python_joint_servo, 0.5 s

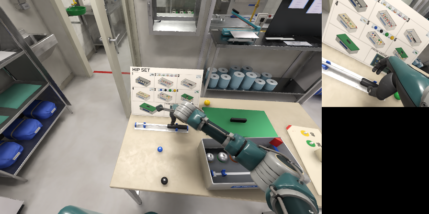R joints 56 14 -77 86 30 -64 64, 569 129 93, -5 15 -99, 97 24 -1, 42, tips 15 18 124, 24 75 125, 6 76 125, -10 40 66, -21 39 60. Torso joints 773. Base. Camera 128 27 693, 62 24 -74, 36 -93 0
arm.servo_j([0.982, 0.248, -1.348, 1.504, 0.523, -1.119, 1.110])
arm.gripper.move(0.042)
arm.move_thumb(0.015, 0.018, 0.124)
arm.move_index(0.024, 0.075, 0.125)
arm.move_middle(0.006, 0.076, 0.125)
arm.move_ring(-0.010, 0.040, 0.066)
arm.move_little(-0.021, 0.039, 0.060)
torso.move(0.773)
base.move(0.000, 0.000, 0.000)

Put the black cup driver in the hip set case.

arm.servo_j([0.960, 0.229, -1.364, 1.457, 0.497, -1.071, 1.104])
arm.move_middle(0.006, 0.075, 0.125)
arm.move_little(-0.021, 0.039, 0.059)
